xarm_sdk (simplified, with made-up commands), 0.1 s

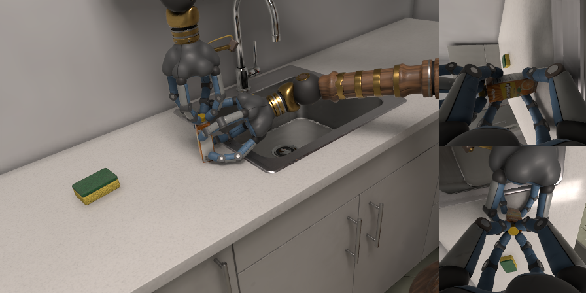R 691 -520 1040, 0 0 -100, 75 66 0, 21, tips 0 -20 178, 22 0 179, 1 21 178, -19 0 178. L 685 -518 966, 93 -25 -27, -37 -64 -68, 64, tips 0 42 178, 41 0 178, -2 -42 178, -44 -1 178. Camera 984 261 1435, -34 -79 -51, -88 46 -13
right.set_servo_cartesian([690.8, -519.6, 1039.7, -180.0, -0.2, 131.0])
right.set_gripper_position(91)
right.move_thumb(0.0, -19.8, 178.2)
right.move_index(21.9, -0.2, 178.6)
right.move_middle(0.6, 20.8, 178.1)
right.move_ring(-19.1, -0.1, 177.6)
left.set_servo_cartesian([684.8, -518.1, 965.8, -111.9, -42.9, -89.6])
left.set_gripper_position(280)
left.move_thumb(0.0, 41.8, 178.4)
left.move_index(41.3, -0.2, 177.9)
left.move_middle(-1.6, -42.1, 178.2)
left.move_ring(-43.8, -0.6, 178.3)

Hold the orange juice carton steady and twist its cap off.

right.set_servo_cartesian([690.3, -519.6, 1039.3, -179.8, 0.1, 154.0])
right.set_gripper_position(24)
right.move_thumb(0.0, -8.3, 171.9)
right.move_index(2.6, -2.3, 167.9)
right.move_middle(0.4, 4.7, 169.1)
right.move_ring(-5.3, 1.7, 169.6)
left.set_servo_cartesian([685.3, -517.9, 965.6, -112.1, -42.8, -89.5])
left.set_gripper_position(216)
left.move_thumb(0.0, 35.2, 176.2)
left.move_index(34.2, -4.9, 175.3)
left.move_middle(4.1, -35.0, 176.1)
left.move_ring(-35.1, 5.3, 175.3)
